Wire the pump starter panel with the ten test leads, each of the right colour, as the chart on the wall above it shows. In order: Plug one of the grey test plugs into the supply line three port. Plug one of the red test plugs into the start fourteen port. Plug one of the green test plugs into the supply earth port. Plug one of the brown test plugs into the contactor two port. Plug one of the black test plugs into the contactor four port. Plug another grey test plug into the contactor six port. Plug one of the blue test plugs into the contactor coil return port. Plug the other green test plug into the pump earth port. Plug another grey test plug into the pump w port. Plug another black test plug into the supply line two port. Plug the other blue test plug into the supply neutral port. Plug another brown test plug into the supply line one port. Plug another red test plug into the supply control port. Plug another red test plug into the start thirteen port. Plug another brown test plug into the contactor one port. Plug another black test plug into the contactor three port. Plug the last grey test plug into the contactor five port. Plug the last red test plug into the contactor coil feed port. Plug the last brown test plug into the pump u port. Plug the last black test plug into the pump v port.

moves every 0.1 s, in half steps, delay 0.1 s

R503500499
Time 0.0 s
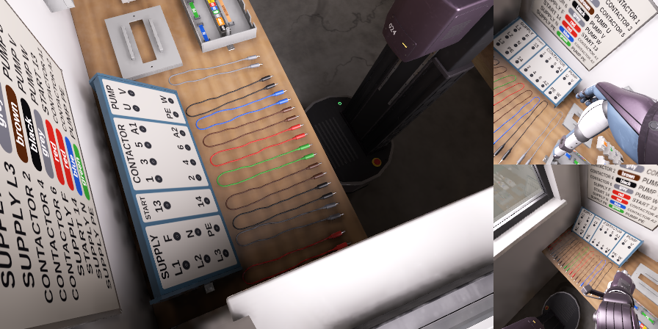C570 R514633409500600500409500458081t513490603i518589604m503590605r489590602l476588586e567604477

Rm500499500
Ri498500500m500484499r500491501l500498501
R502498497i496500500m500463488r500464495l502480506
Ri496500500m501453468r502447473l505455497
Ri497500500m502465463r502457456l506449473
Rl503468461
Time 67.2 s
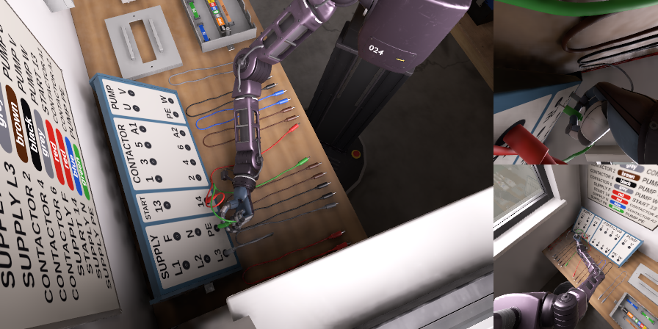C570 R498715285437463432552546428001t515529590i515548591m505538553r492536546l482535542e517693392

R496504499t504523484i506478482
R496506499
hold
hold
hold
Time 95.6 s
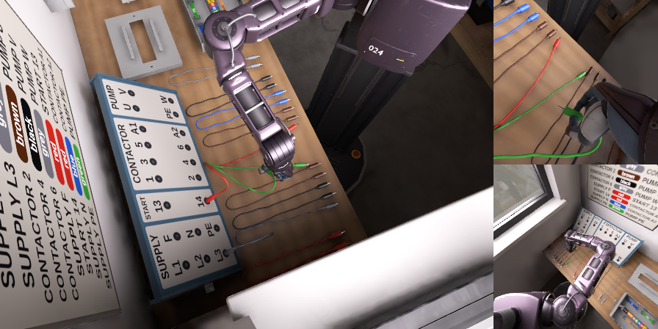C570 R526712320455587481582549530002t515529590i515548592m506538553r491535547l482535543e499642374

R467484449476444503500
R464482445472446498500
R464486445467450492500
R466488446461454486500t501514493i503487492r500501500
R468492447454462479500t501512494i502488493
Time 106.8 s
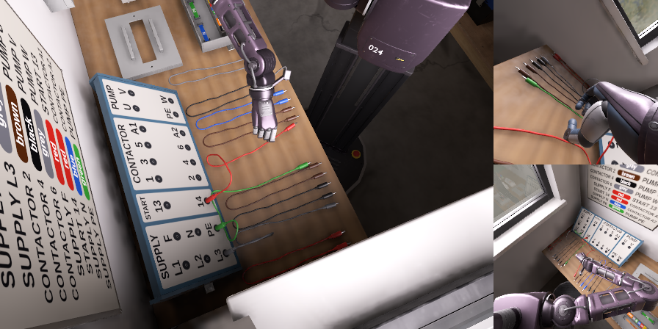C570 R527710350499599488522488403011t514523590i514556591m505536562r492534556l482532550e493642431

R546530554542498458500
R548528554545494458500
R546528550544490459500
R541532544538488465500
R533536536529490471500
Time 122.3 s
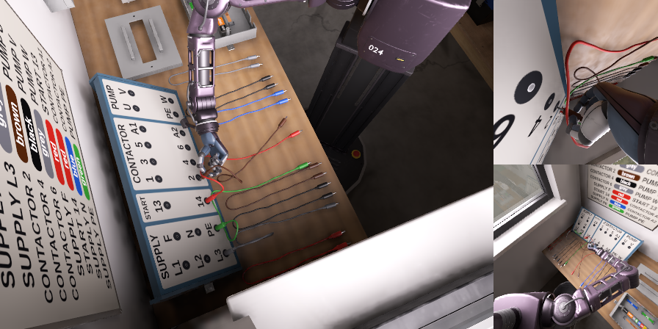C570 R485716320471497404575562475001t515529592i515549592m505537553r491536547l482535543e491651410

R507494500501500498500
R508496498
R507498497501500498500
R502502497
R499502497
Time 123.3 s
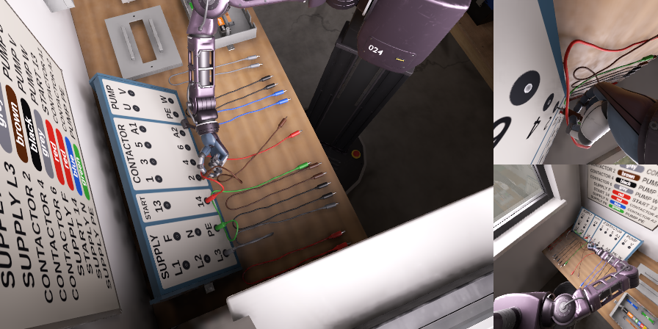C570 R486716320471498404575561476001t515530592i515549592m505537553r491536547l482535543e491651410

R501500498
hold
hold
hold
hold
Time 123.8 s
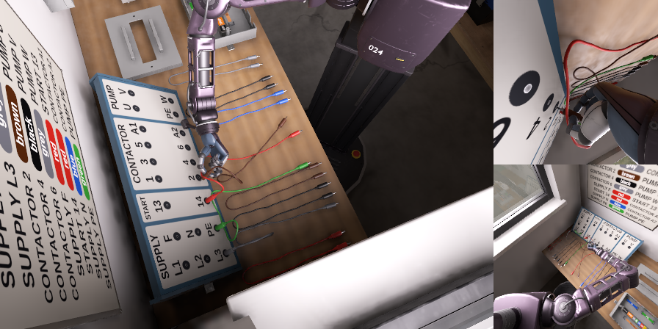C570 R486716320471498404575561476001t515530592i515549592m505537553r491536547l482535543e491651410

hold
R502498501
R504496501
R506494502
R504494505503504502500
R502496508507508504500
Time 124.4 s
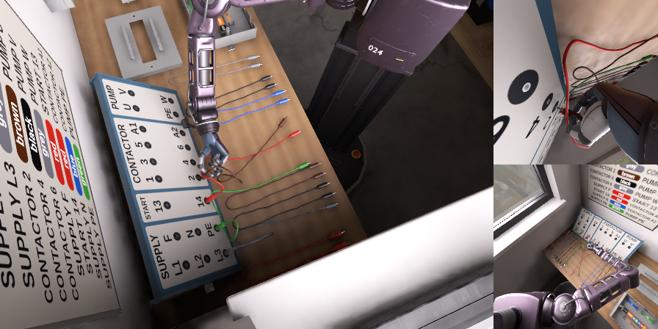C570 R486716320471498404575561476001t515530592i515549592m505537553r491536547l482535543e491651411

R500500507507508504500
R501502503
R500504500
R498502499
R498502499
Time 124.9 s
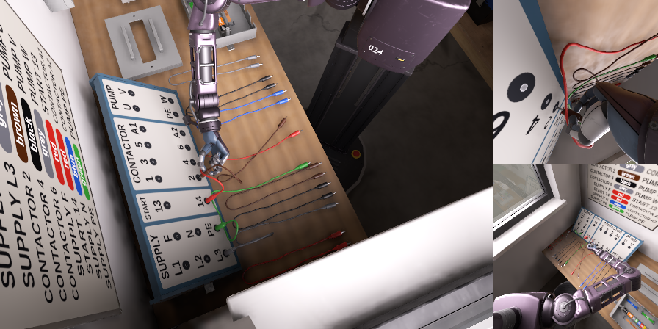C570 R485716321467501406573564475001t515530592i515549592m505537553r491536547l482535543e491650413

R498502499
R497504498
R501500498
hold
hold
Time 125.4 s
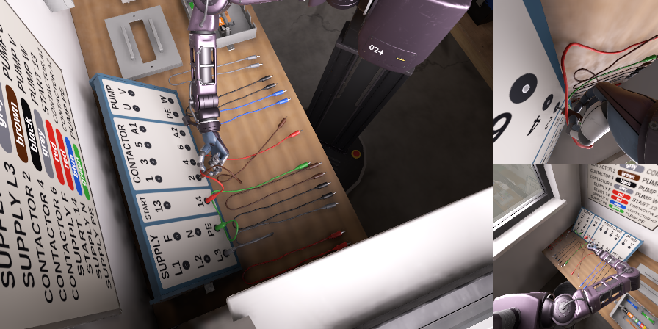C570 R485716321467501406573564475001t515530592i515549592m505537553r491536547l482535543e491651412

hold
hold
hold
hold
R503498499
R504496501499500502500
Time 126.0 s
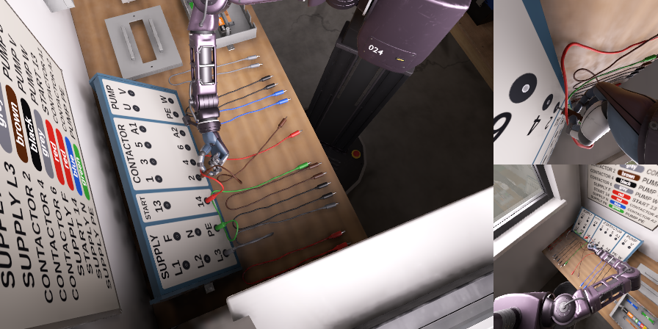C570 R485716321467501406573564475001t515530592i515549592m505537553r491536547l482535543e491651413

R506494499497496501500
R507496497494494498500
R505498496495494497500
R501502498
R499502497
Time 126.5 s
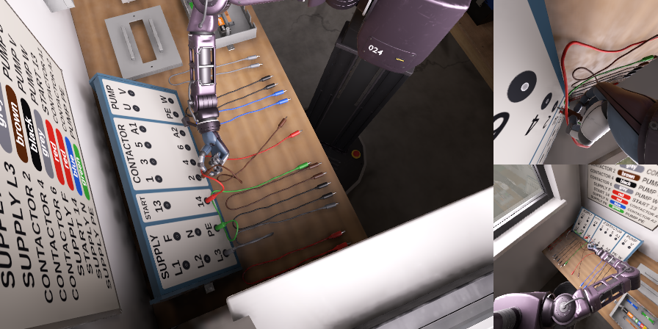C570 R486716321470498405574562475001t515530592i515549592m505537553r491536547l482535543e491651412

R498504499
R498504499
R498502499
R497504498
R501500498
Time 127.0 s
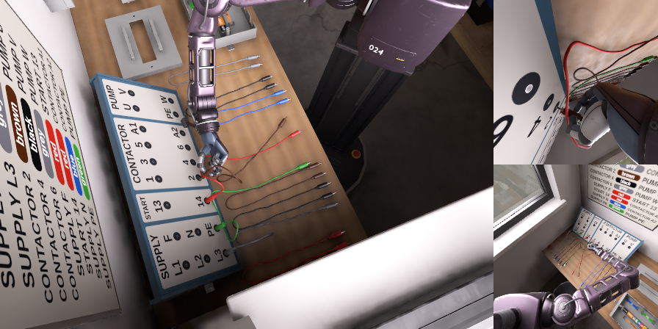C570 R485716320470498405574562476001t515530592i515549592m505537553r491536547l482535543e491651411

hold
hold
R500500500
hold
hold
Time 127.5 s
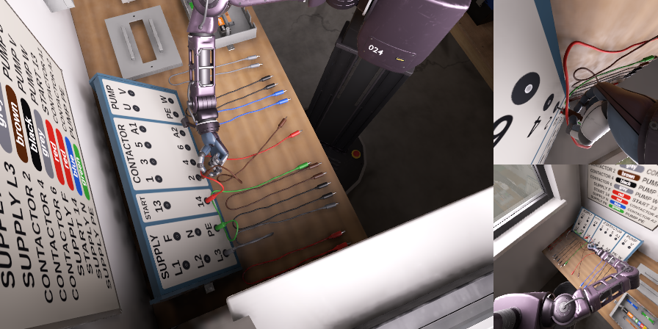C570 R485716321470498405574562475001t515530592i515549592m505537553r491536547l482535543e491651411

hold
R504496501
R505494503
R504494505501502503500
R502496508
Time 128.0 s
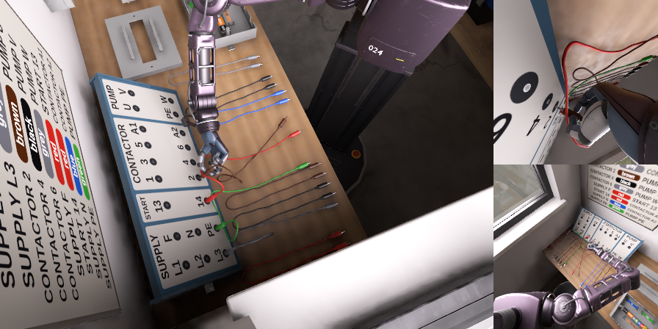C570 R485716321470499405574562475001t515530592i515549592m505537553r491536547l482535543e491651412

R500500507502502501500
R498502503
R497502501
R498502499
R499502497
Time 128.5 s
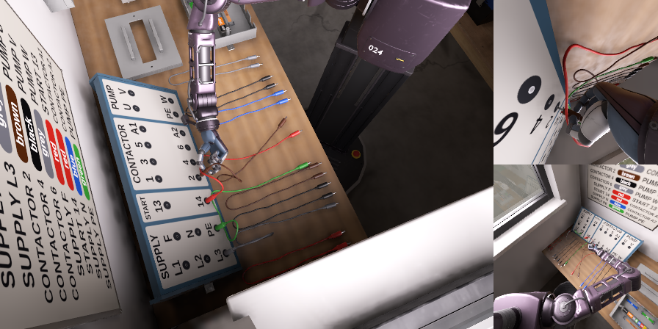C570 R485716322469499405573563475001t515530592i515549592m505537553r491536547l482535543e491651413

R499504497
hold
R498502499
R498504499
R498504499
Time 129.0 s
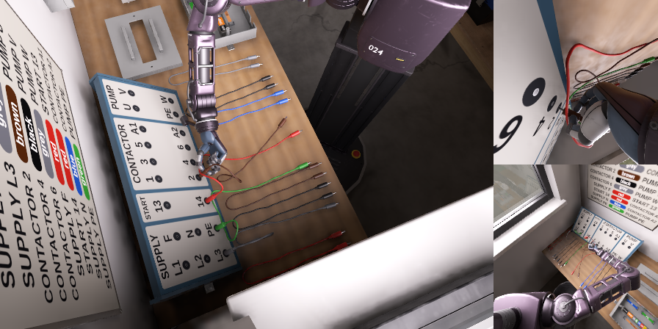C570 R484717322469499405574563475001t515530592i515549592m505537553r491536547l482535543e491651412

R498504499
hold
R501500498
hold
hold
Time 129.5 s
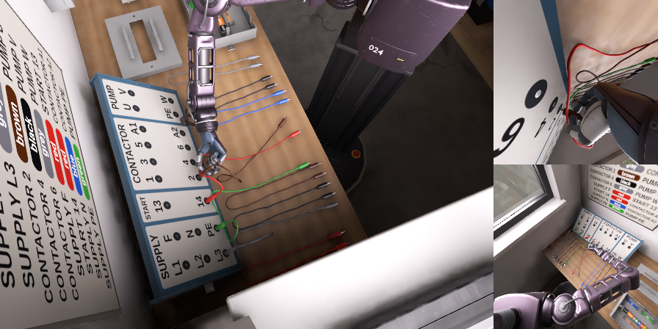C570 R484717322469499405573563475001t515530592i515549592m505537553r491536547l482535543e491651412

R502498501
hold
hold
hold
R504496501
R506494502501500498500
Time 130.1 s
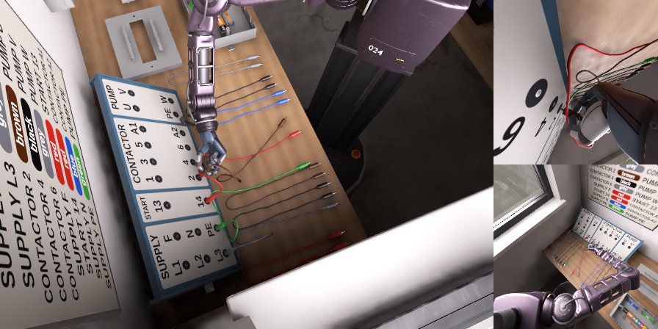C570 R484717322469499405573563475001t515530592i515550592m505537553r491536547l482535543e491651412

R508492498
R503498502499500502500
R503498502499500502500
hold
hold
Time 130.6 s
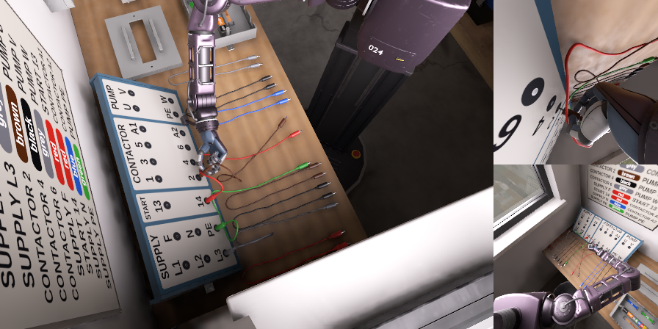C570 R484717322469499405574563475001t515530592i515550592m505537553r491536547l482535543e491651413

hold
R502500501
R503498502
R505496503503500495500
R508492503504498491500
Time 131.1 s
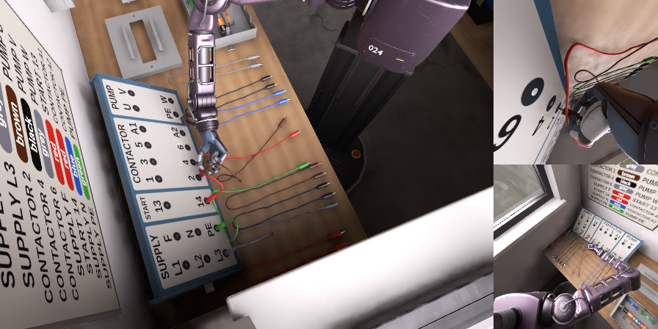C570 R484716322469500405574562476001t515530592i515550592m505537553r491536547l482535543e491650413

R509490504504498491500
R511490502501500496500
hold
R504496501
hold
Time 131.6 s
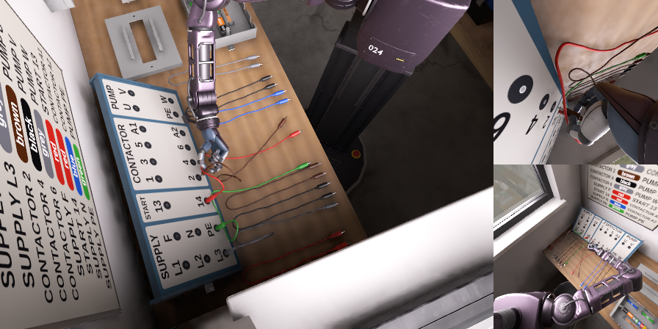C570 R486715323469503405577559476001t515530592i515550592m505537553r491536547l482535543e491649414

hold
hold
R502500497502502504500
R502502494506510509500
R503502492511516512500
R503502492513518513500
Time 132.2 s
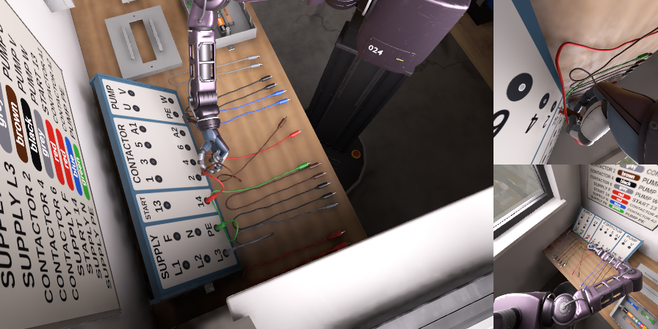C570 R486715322466503406575562476001t515530592i515550592m505537553r491536547l482535543e491649414

R504502493509512511500
R502502497
R499502497
R499502497
R501502498
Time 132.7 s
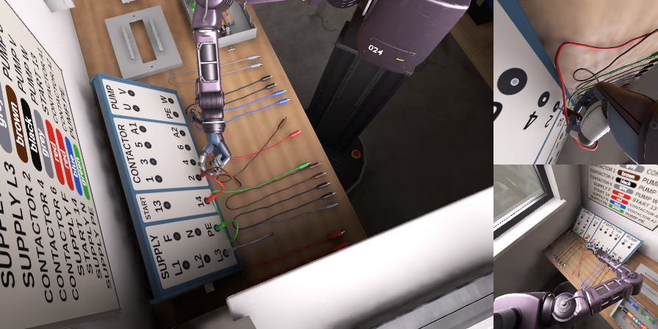C570 R485716321458507409568568474001t515530592i515550592m505537553r491536547l482535543e492653417

R501502498
R500502500
R498502499
R498502499
R498504499
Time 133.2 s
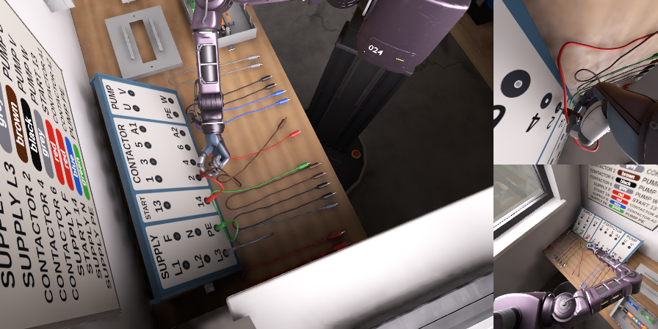C570 R484717321458506409568568474001t515530592i515550592m505537553r491536547l482535543e492653416

hold
hold
R503500499
hold
hold
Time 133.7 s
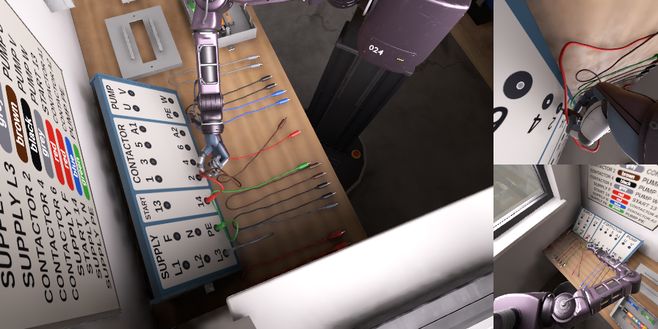C570 R484717321458506409568568473001t515530592i515550592m505537553r491536547l482535543e492653416

hold
hold
hold
R496502495501500496500t505528477i507474478
R492506494502498489500t505528476i507473477
R489508495504500491500i507473476
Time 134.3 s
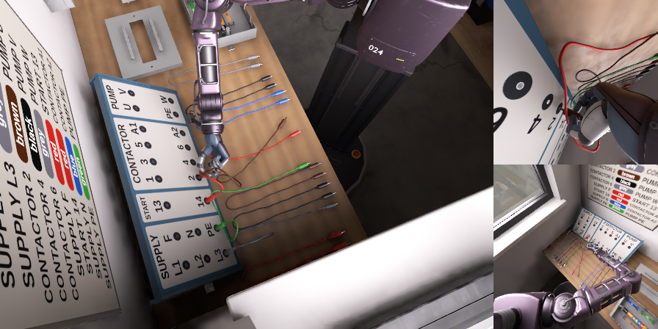C570 R484717320459507409569567474001t515530592i515550592m505537553r491536547l482535543e491652414

R486508496506502494500
R480510494t505528476
R477512492504504498500
R478512493503504499500
R478510493504504501500
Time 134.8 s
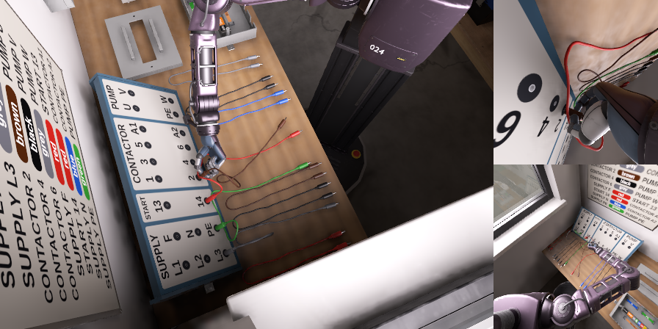C570 R482718320459511410572565475000t514532591i515552593m505537553r491536547l482535543e491650411

R478510493
R474514492t506525479
R474514492
R481512492
R496506495501502503500
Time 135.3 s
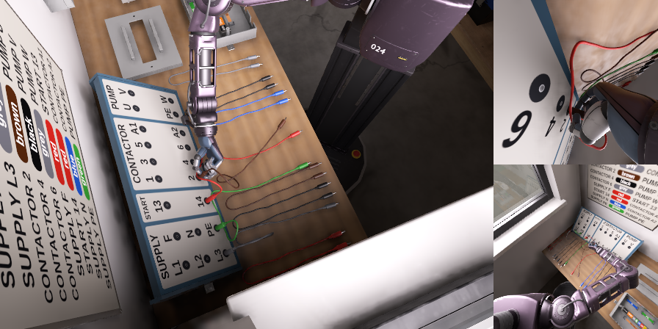C570 R480719320458513410572564475000t512535589i514555592m505537553r491536547l481535543e491650409

R509502497498500503500
R512500496498498503500
hold
hold
R508498498t507524481i507470478
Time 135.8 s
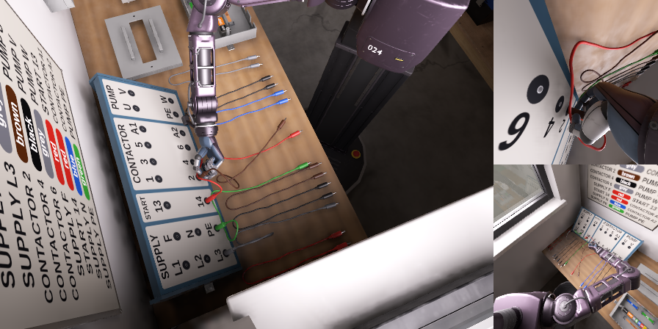C570 R481719320458511410572565475000t512534589i515554592m505537553r491536547l481535543e491651412

R508498498t505517487i505475484m500500502r500500501l500500501
R508498498t503503497i502489494m500499506r500498505l501499503
R508496498t502492500i500501498m500499507r500499505l501497505
Rt501491501i499504499m500500505r500498507l501498505
R506494502t500491501i499506500m500500505
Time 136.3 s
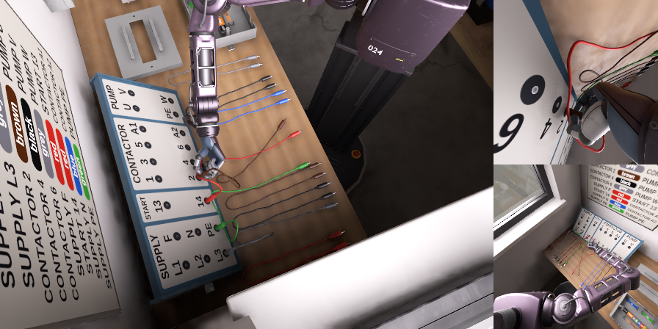C570 R482719320458511410572565475003t515529590i515552591m505536559r491535551l482533547e491651412

R511494509m500500502l500500502
R517490518t500499500i500501500m500500502r500500502
R528472538l500500501
R535456556i500499500
R524450583
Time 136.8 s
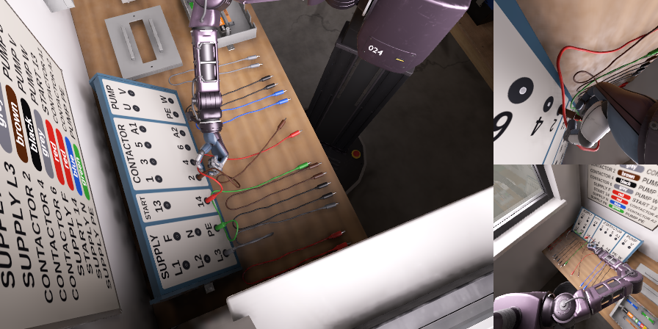C570 R485715325458511410572565475011t514523591i514556591m505536562r491533556l482533550e492650423

R506458600499500497500
R492470607500508486500
R488482605500516471500
R490492599500522460500
R494496589501524451500
